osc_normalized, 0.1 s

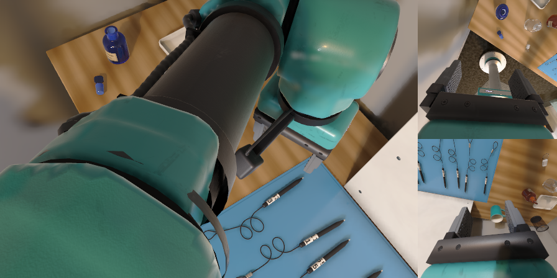R 661 -297 307, 0 0 -100, -1 100 0, 65. L 694 243 357, 0 0 -100, 0 -100 0, 94. Camera 420 -332 731, 38 25 -89, 58 -81 2

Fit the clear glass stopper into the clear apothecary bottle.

[-0.014, 0.121, -0.078, 0.000, -0.002, 0.012, 0.03, 0.000, 0.000, 0.000, 0.000, 0.000, 0.000, -1.00]
